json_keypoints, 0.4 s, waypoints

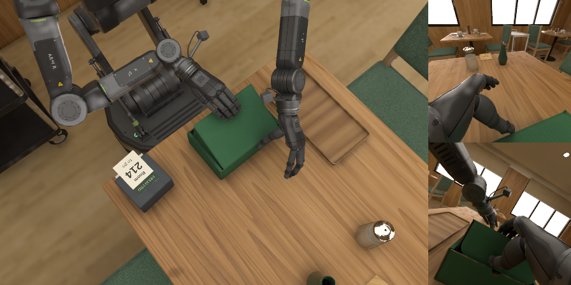R 452 22 875, 61 20 -77, 78 0 62, 54, tips 15 12 124, 21 80 126, 4 81 125, -12 81 122, -27 82 109. L 642 25 835, 8 -62 -78, -99 0 -10, 96, tips 15 9 123, 21 -106 124, 4 -106 125, -12 -107 122, -28 -104 102. Base. Camera 808 -312 1891, -28 21 -94, 63 78 -1
{"right": {"points": [378.6, -2.5, 967.4, 422.7, 21.7, 852.4, 480.6, 21.6, 898.2], "thumb": [15.1, 11.5, 124.4], "index": [21.3, 79.9, 125.8], "middle": [4.0, 80.8, 125.2], "ring": [-12.4, 80.7, 121.5], "little": [-27.3, 82.1, 109.3]}, "left": {"points": [632.7, 99.0, 928.8, 584.4, 24.9, 829.0, 699.8, 24.5, 840.9], "thumb": [15.5, 9.1, 123.4], "index": [21.0, -106.1, 124.0], "middle": [4.0, -106.4, 125.1], "ring": [-12.3, -106.7, 121.7], "little": [-28.0, -104.2, 102.3]}, "base": [0.0, 0.0, 0.000]}

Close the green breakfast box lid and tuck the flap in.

{"right": {"points": [390.5, -3.0, 971.8, 406.1, 21.3, 851.1, 464.4, 21.1, 875.1], "thumb": [15.5, 17.5, 124.4], "index": [21.3, 75.9, 125.2], "middle": [4.0, 79.3, 125.1], "ring": [-12.4, 79.7, 121.5], "little": [-27.3, 79.6, 109.3]}, "left": {"points": [632.6, 98.8, 928.5, 584.2, 24.8, 828.7, 699.6, 24.3, 840.7], "thumb": [15.8, 14.3, 121.5], "index": [21.0, -106.2, 124.0], "middle": [4.1, -106.4, 124.8], "little": [-28.6, -104.1, 101.9]}, "base": [-0.1, 0.1, 0.000]}
